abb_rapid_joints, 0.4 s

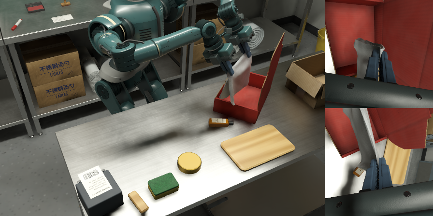R joints 108 33 -90 95 -91 71 -28, 552 -66 247, 45 28 -85, 89 -1 46, 3. L joints 131 16 -121 91 -81 75 156, 546 98 244, 46 21 -86, 89 -7 45, 4. Torso joints 380. Base. Camera 994 -1085 994, -46 60 -65, 80 60 0
T_ROB_R: MoveAbsJ [107.6,32.7,-90.2,95.1,-91.2,71.0,-28.4], vmax, fine, tool0;
T_ROB_R: g_MoveTo 3.5;
T_ROB_L: MoveAbsJ [130.7,16.1,-120.9,91.2,-81.2,74.6,155.9], vmax, fine, tool0;
T_ROB_L: g_MoveTo 3.9;
Set_torso [380.3];
Set_base [0.0,0.0,0.0];

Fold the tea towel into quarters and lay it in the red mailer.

T_ROB_R: MoveAbsJ [107.7,32.9,-90.2,95.2,-91.3,71.0,-28.3], vmax, fine, tool0;
T_ROB_R: g_MoveTo 5.2;
T_ROB_L: MoveAbsJ [130.8,15.9,-120.9,91.1,-81.2,74.8,156.0], vmax, fine, tool0;
T_ROB_L: g_MoveTo 5.7;
Set_base [0.0,0.0,8.3];
